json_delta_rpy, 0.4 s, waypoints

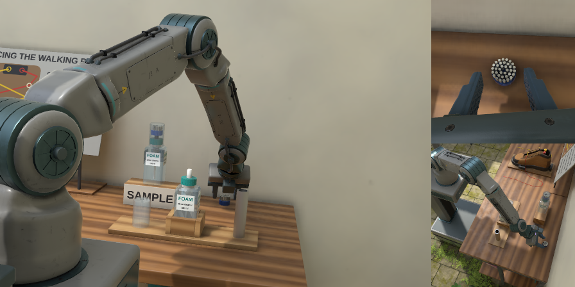R 773 -197 35, 66 11 -75, 17 -99 0, 48. Base. Camera -476 -312 396, 98 12 -17, 14 -99 8

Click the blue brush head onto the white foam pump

{"arm": {"position": {"x": 15.5, "y": 2.4, "z": -17.0}, "rotation": {"roll": -0.1, "pitch": -0.1, "yaw": 0.0}}}
